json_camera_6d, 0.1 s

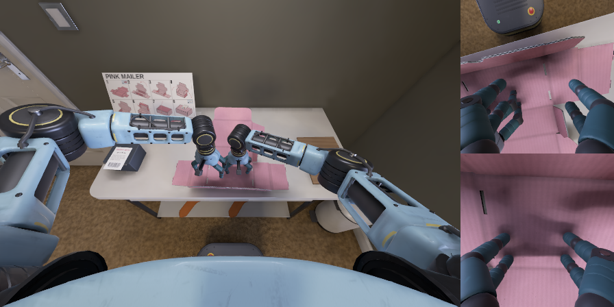R 32 68 708, 0 57 82, -100 0 0, 73, tips 18 -46 131, 19 44 131, -19 44 131, -19 -45 131. L -80 61 618, -1 56 83, -96 -22 14, 87, tips 19 52 131, 19 -51 131, -19 -51 131, -19 51 131. Base. Head 0 55. Camera 636, 0 -57 -82
{"right": {"position": [0.032, 0.068, 0.708], "rotation": [0.003, 0.824, -0.567, -1.000, 0.002, -0.003], "gripper": 0.073, "thumb": [0.018, -0.046, 0.131], "index": [0.019, 0.044, 0.131], "middle": [-0.019, 0.044, 0.131], "ring": [-0.019, -0.045, 0.131]}, "left": {"position": [-0.080, 0.061, 0.618], "rotation": [-0.265, 0.794, -0.546, -0.964, -0.224, 0.142], "gripper": 0.087, "thumb": [0.019, 0.052, 0.131], "index": [0.019, -0.051, 0.131], "middle": [-0.019, -0.051, 0.131], "ring": [-0.019, 0.051, 0.131]}, "base": [0.000, 0.000, 0.000], "head": [0.000, 0.962]}

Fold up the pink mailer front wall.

{"right": {"position": [0.034, 0.074, 0.715], "rotation": [0.003, 0.821, -0.570, -1.000, 0.002, -0.002], "gripper": 0.080, "thumb": [0.018, -0.049, 0.131], "index": [0.019, 0.048, 0.131], "middle": [-0.019, 0.048, 0.131], "ring": [-0.019, -0.048, 0.131]}, "left": {"position": [-0.083, 0.062, 0.640], "rotation": [-0.024, 0.819, -0.573, -1.000, -0.021, 0.012], "gripper": 0.094, "thumb": [0.019, 0.055, 0.131], "index": [0.019, -0.056, 0.131], "middle": [-0.019, -0.056, 0.131], "ring": [-0.019, 0.056, 0.131]}, "base": [0.000, 0.000, 0.000], "head": [-0.003, 0.961]}
